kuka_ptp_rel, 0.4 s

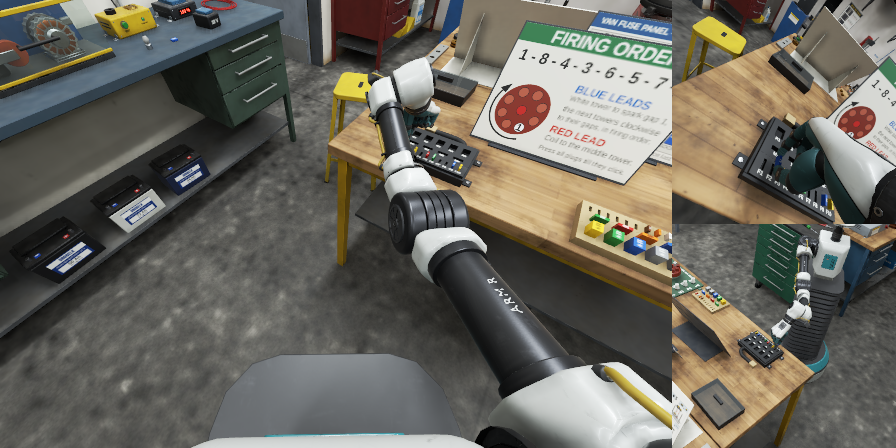R joints 68 -7 39 -29 -73 42, 738 -220 81, 3 -2 -100, 82 -58 3, 4, tips 14 33 123, 19 61 125, 7 45 63, -10 43 56, -22 41 51. Torso joints 301. Base. Camera 103 -3 530, 59 -1 -81, -1 -100 0

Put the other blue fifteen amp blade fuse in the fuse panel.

PTP_REL {A1 0.31, A2 -0.24, A3 -4.07, A4 -0.81, A5 3.18, A6 2.16}
GRIP(0.0)
SET_thumb({thumb_x 3.5, thumb_y 0.8, thumb_z -0.6})
SET_index({index_x 0.8, index_y -1.0, index_z -0.3})
SET_middle({middle_x 0.0, middle_y 0.0, middle_z -1.1})
